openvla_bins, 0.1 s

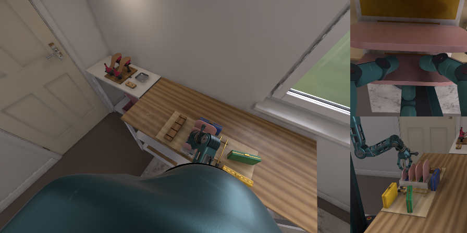R 119 189 774, 2 56 83, 51 71 -49, 30, tips 0 -23 153, 21 12 153, -20 12 153. Base. Camera 1620, 0 -56 -83

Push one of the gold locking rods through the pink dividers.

128 127 126 128 128 128 49 128 128 128 128 128 128 128 128 128 128 128 128
